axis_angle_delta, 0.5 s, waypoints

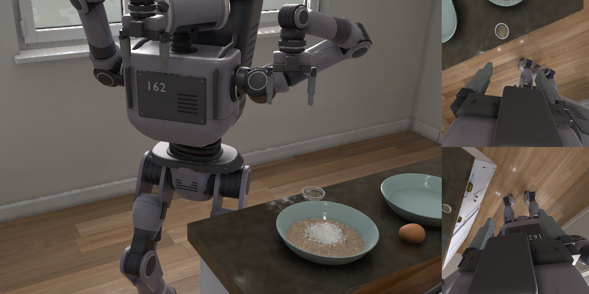R 341 14 333, 0 0 -100, 0 -100 0, 94. L 241 374 248, 16 6 -98, 22 -97 -2, 94. Camera 1493 573 689, -87 -27 -42, -30 95 2

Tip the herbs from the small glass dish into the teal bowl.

right position: 0.0 0.0 0.0
left position: 5.4 7.7 -16.1; rotation: 0.15 -0.60 0.78 19.6
